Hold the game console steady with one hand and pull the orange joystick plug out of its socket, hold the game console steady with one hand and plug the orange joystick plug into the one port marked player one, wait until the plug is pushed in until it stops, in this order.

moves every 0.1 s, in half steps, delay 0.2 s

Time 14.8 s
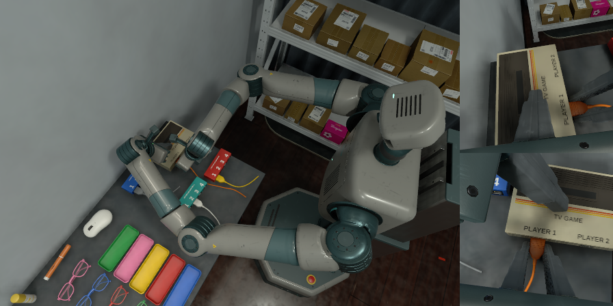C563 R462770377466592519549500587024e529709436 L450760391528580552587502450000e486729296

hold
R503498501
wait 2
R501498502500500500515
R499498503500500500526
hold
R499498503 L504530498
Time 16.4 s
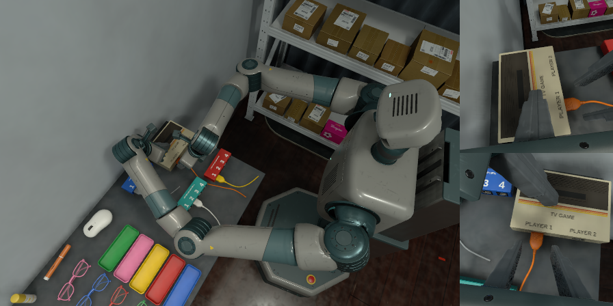C563 R466759375465592519549501587050e529703437 L449753387528582551587500451000e484726294

R538440482e494430496 L497444462499500498540
R529458486e496450495 L500458473499500498540e495482494
R516474492e497472495 L499474485
Re497488499
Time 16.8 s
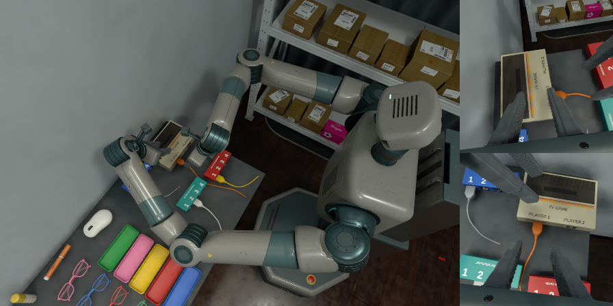C563 R474746370465592519549501587050e527692437 L448741379528582551587500451050e481721288

R504496500
hold
hold
hold
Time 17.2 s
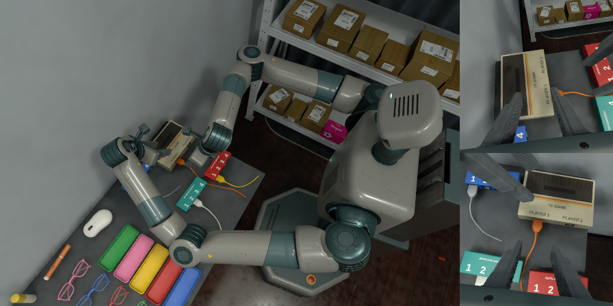C563 R475744370465592519549500587050e527688437 L448739378529582550587500451050e481720287

L504498500
hold
hold
hold
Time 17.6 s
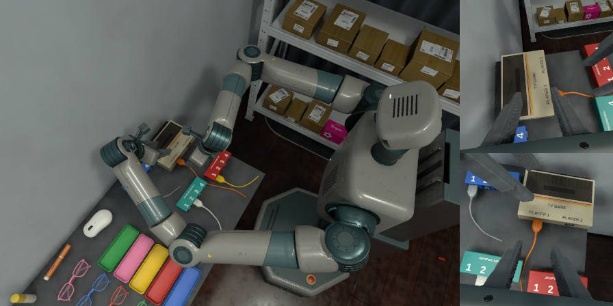C563 R475744370465592519549500587050e527688437 L448739378529582550587500451050e481720287

hold
hold
hold
hold
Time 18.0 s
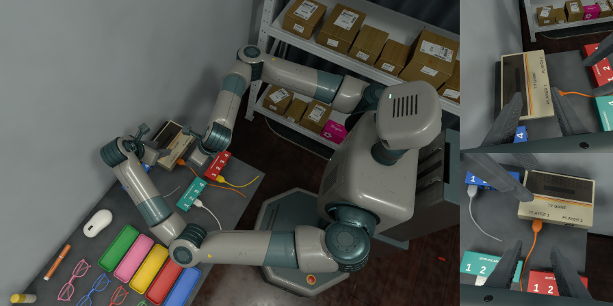C563 R475744370465592519549500587050e527688437 L448739378529582550587500451050e481720287

hold
hold
hold
hold
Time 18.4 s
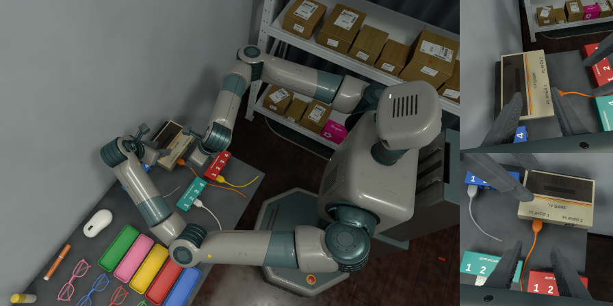C563 R475744370465592519549500587050e527688437 L448739378529582550587500451050e481720287

hold
hold
hold
hold
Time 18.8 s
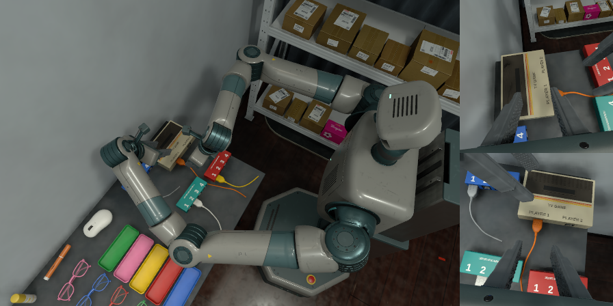C563 R475744370465592519549500587050e527688437 L448739378529582550587500451050e481720287

hold
hold
hold
hold
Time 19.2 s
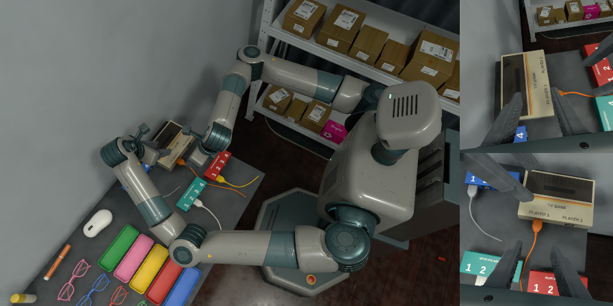C563 R475744370465592519549500587050e527688437 L448739378529582550587500451050e481720287

done
